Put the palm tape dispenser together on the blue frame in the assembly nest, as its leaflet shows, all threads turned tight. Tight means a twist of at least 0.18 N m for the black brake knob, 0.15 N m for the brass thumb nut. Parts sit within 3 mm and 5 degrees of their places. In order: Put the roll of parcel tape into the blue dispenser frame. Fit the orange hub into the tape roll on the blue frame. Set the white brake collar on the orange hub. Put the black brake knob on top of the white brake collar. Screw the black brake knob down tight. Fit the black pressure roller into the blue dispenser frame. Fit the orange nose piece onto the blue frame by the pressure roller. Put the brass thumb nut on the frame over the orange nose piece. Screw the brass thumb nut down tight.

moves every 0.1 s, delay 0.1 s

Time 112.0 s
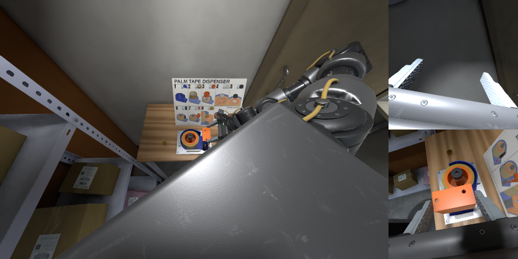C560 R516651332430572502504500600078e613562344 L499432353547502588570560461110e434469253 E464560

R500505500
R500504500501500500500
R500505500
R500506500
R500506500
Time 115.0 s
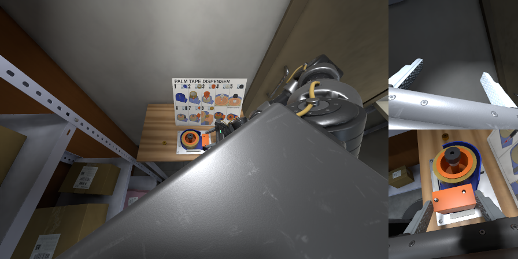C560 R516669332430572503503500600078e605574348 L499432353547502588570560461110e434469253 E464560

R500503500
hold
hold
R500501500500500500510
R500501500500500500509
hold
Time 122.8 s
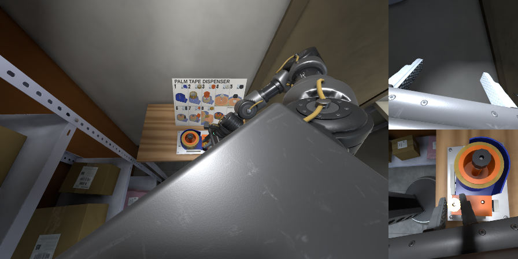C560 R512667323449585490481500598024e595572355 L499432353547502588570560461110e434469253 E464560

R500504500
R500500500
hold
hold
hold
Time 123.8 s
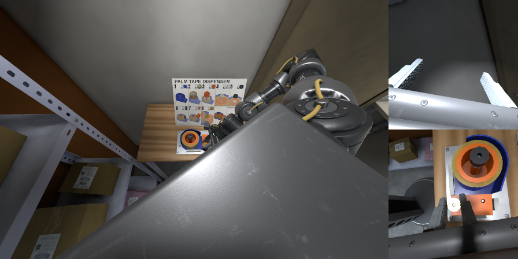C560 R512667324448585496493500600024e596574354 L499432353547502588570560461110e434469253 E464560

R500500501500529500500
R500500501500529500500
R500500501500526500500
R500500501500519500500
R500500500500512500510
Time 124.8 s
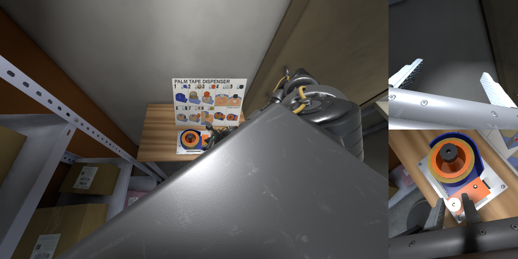C560 R512667325453585522542500591032e596585349 L499432353547502588570560461110e434469253 E464560

R499501496494500490500
R500501498493499486500
R502501500494500485500e424469539
R503501501494500484500e420473530
R503501500494500484500e427480520
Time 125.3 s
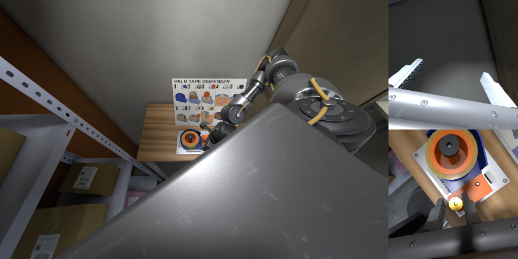C560 R512668323472595512542501591032e568573365 L499433353547502588570560461110e434469253 E464560

R504501501493500483500e436484511
R505502500492500481500e447491505
R505502501495485482500e467502501
R503501500498463487500e481505499
R502500500499447492500
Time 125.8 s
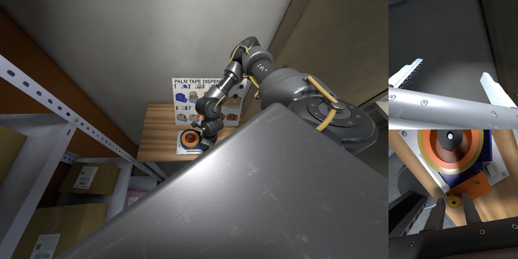C560 R514668324498600501520500598032e548570369 L499432353547502588570560461110e434469253 E464560

R500500500500442497500
R500500499500441499500
R501500499500441500500
R500500500500441500500e498498500
R500500500500441500500
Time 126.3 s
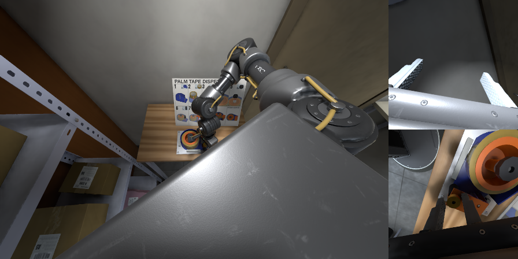C560 R514669324500600500432500573032e546571369 L499432353547502588570560461110e434469254 E464560

R499500500500441500500
R500500500500441500500
R500500500500456500500e499498501
R500499500500479500500
hold
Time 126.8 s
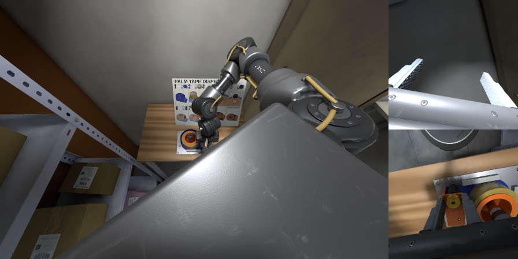C560 R514668324500600500401500490032e545570369 L499432353547502588570560461110e434469253 E464560

R500500499
R500500499500500500500
R500500500500500500468
R500500500
hold
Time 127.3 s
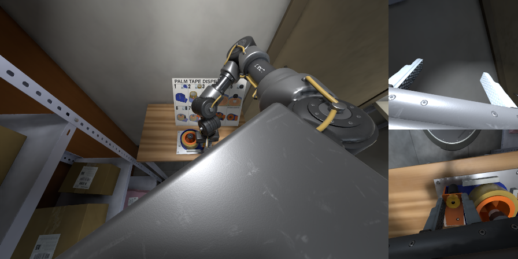C560 R514668324500600500401500490025e545570369 L499432353547502588570560461110e434469253 E464560

hold
R500500500500505500500
R500500500500526500500
R500500500500547500500
R500500499500558500500
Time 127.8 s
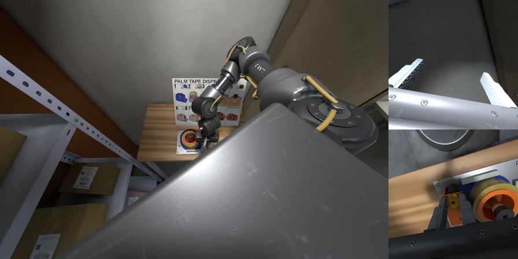C560 R514668324500600500401500514023e545570369 L499432353547502588570560461110e434469253 E464560

R500500499500559500500e499500500
R500500500500560500500
R500500500500560500500
R500500499500560500500e501501500
R500500499500560500500
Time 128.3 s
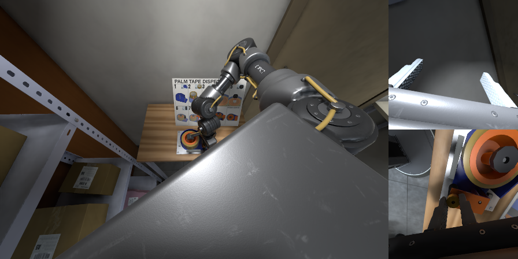C560 R514668324500600500463500593022e546571369 L499432353547502588570560461110e434469254 E464560

R500500499500560500500
R500500499500560500500e500500500
R500500499500560500500
R500500499500560500500
R500500499500560500500
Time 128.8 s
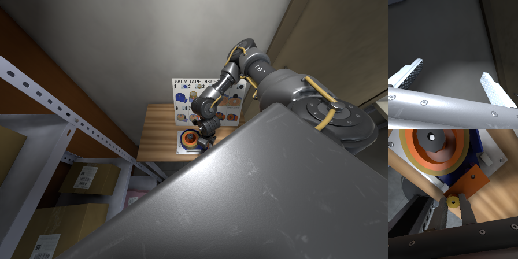C560 R514669324500600500564500577022e546571368 L499432353547502588570560461110e434469253 E464560

R500500499500559500500e501501500
R500500499500560500500
R500500499500560500500e500500500
R500500499500560500500
R500500499500560500500
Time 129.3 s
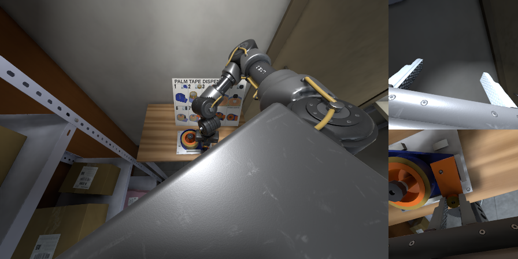C560 R514669324500600500598500480022e547572368 L499432353547502588570560461110e434469253 E464560

R500500499500559500500e501501500
R500500499500560500500
R500500499500560500500
R500500500500561500500e501501500
R500500500500560500500
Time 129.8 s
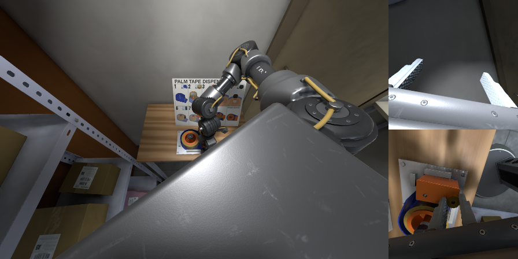C560 R514669324500600500530500405022e548573368 L499432353547502588570560461110e434469253 E464560

R500500500500560500500
R500500499500559500500e499500500
R500501499500554500510
R500500499500534500500
R500500500500513500500
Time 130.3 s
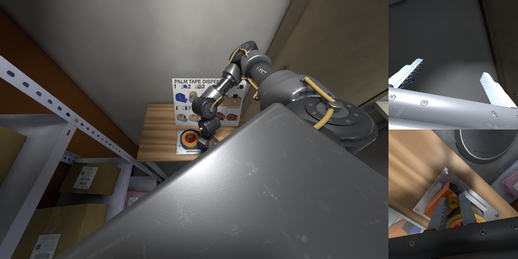C560 R514669324500600500436500423030e548573368 L499432353547502588570560461110e434469253 E464560

R500500500
R500500500500495500500
R500500500500473500500
R500500500500451500500
R500500500500440500500e499497501
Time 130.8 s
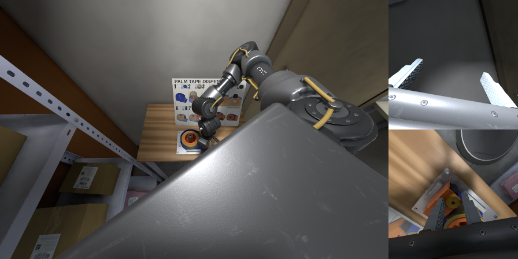C560 R514669324500600500462500408032e549573368 L499432353547502588570560461110e434469253 E464560

R500500500500438500500
R500500500500437500500
R500500499500438500500
R500499500500437500500e497496501
R500499500500437500500
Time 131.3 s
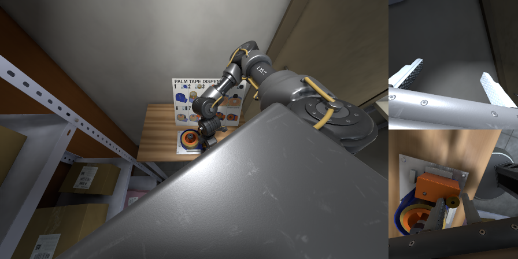C560 R514669324500600499566500425032e548572368 L499432353547502588570560461110e434469253 E464560

R499500500500437500500
R500500499500438500500
R500500500500438500500e497498500
R500500500500437500500
R500500500500438500500
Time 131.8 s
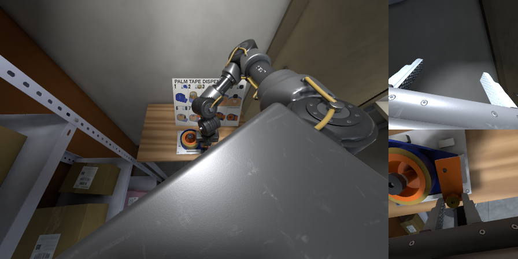C560 R514669324501600500596500527032e547572368 L499432353547502588570560461110e434469254 E464560

R500500499500438500500
R500500500500437501500e498497500
R500500500500438501500
R500499500500438500500
R500499500500437500500
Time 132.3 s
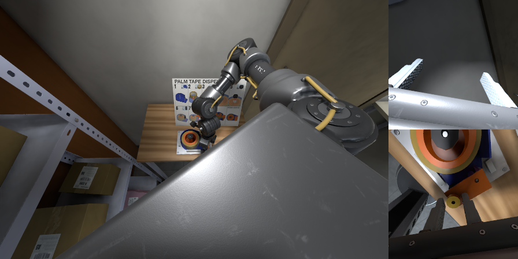C560 R514669324500600500519500598032e546571369 L499432353547502588570560461110e434469253 E464560

R500500500500437500500
R500500500500438500500e499498501
R500500500500438500500
R500500500500437500500
R500500500500437500500e499498500
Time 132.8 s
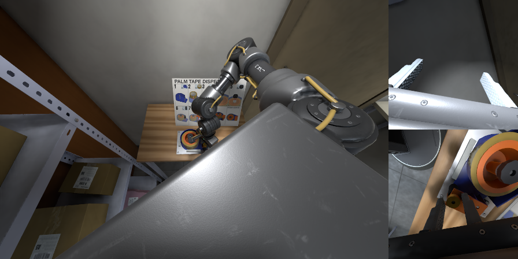C560 R514669324500600500420500560032e546571369 L499432353547502588570560461110e434469253 E464560

R500500500500438500500
R500499500500438500500
R500500499500443500500
R499500500500465500500
R500500500500486500500
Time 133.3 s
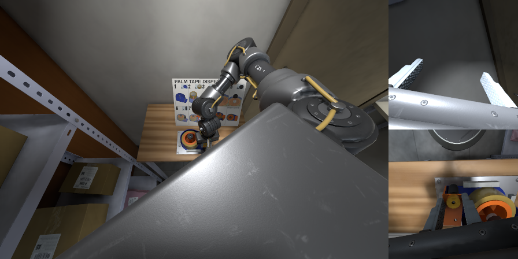C560 R514669324500600500404500472032e546570369 L499433353547502588570560461110e433469254 E464560

hold
hold
R500500500500501500468
hold
R499500500500500500500
hold
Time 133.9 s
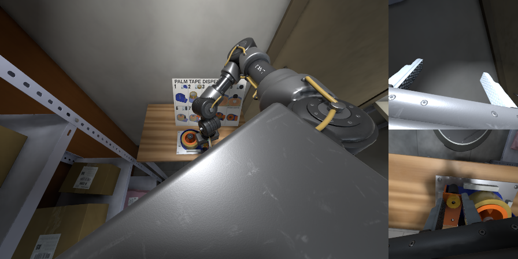C560 R514669324500600500405500467030e546571369 L499433353547502588570560461110e433469254 E464560

hold
R500500500500514500500e498498501
R500500500500537500500
R500500499500553500500
R500500499500558500500
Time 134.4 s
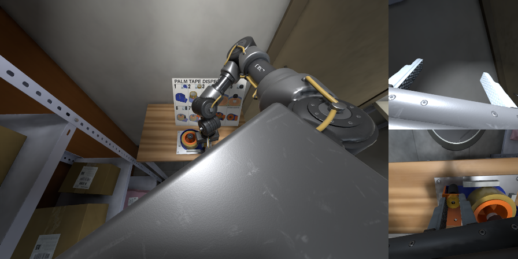C560 R514669324500600500400500500023e545570369 L499432353547502588570560461110e434469253 E464560

R500500499500558500500e500500500
R500500499500558500500
R500500499500558500500
R500500499500558500500e500501500
R500500499500558500500
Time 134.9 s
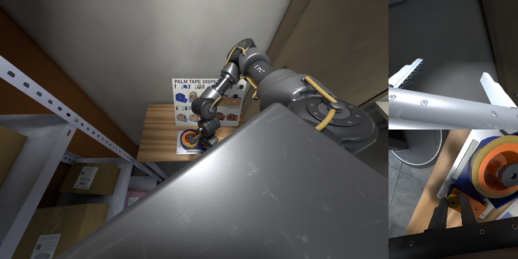C560 R514669324500600500449500586022e546571368 L499433353547502588570560461110e433469253 E464560

R500500499500558500500
R500500499500558500500e501501500
R500500499500558500500
R500500499500558500500
R500500499500559500500e500500500
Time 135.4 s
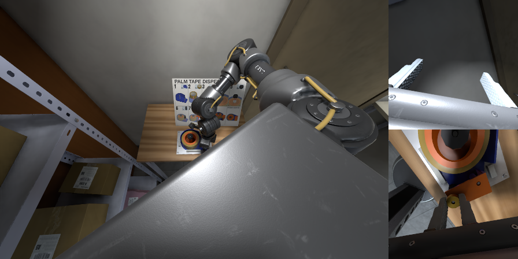C560 R514669324500600500547500588022e547572368 L499432353547502588570560461110e434469253 E464560

R500500499500559500500
R500500499500558500500
R500500499500558500500
R500500499500558500500e501501500
R500500499500558500500
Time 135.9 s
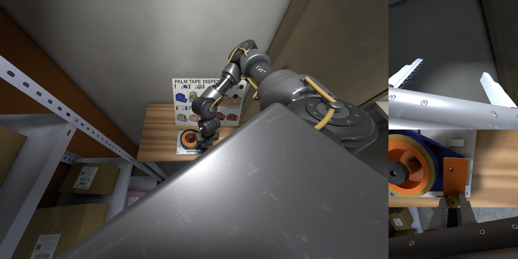C560 R514669324500600500599500513022e547572368 L499432353547502588570560461110e434469253 E464560

R500500499500558500500
R500500499500558500500e501501500
R500500499500559500500
R500500499500559500500
R500500499500559500500e501500501
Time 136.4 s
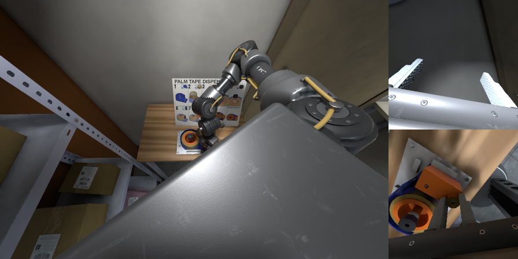C560 R514669324500600500554500416022e548573368 L499432353547502588570560461110e434469253 E464560

R500500500500558500500
R500500500500557500500
R500500500500559500500
R500500499500558500510e500501500
R500500499500544500500
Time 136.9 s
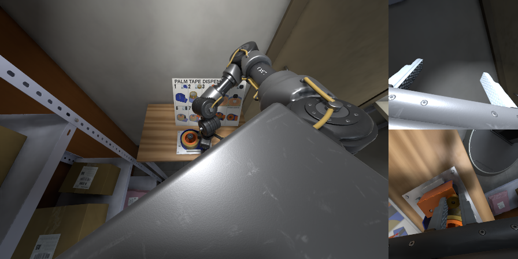C560 R514669324500600500464500407022e549573368 L499432353547502588570560461110e434469253 E464560

R500500499500521500500
hold
hold
R500500500500484500500
R500500500500460500500
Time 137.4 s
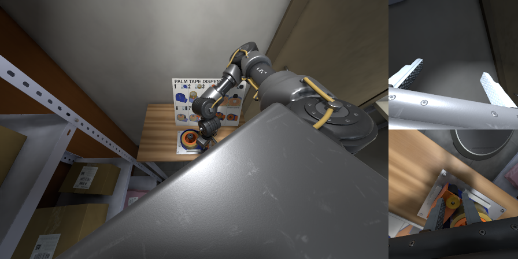C560 R514669324500600500432500427032e548574368 L499432353547502588570560461110e434469254 E464560

R500500500500444500500e499497501
R500500500500439500500
R499499500500437500500
R500500500500437500500e498497501
R500500500500437500500
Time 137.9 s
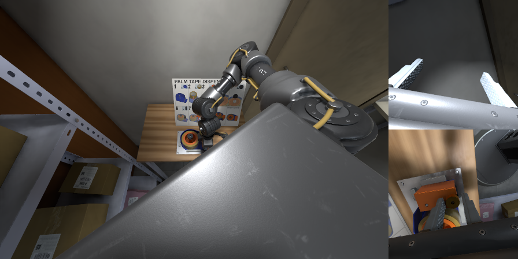C560 R514669324500600500526500403032e548573368 L499432353547502588570560461110e434469254 E464560

R500500500500438500500
R500499500500438500500
R500500500500439500500
R500500500500438500500e497497501
R500500500500437500500
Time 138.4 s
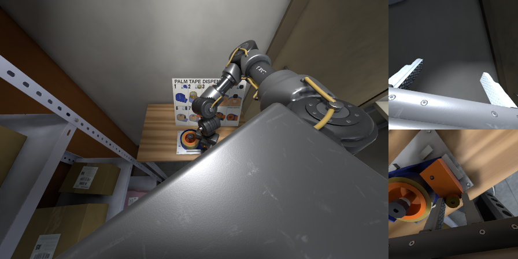C560 R514669324500600499598500480032e547572368 L499432353547502588570560461110e434469253 E464560

R499499500500437500500
R500500499500437500500
R500500499500438501500e499498500
R501500500500438501500
R500499501500438500500
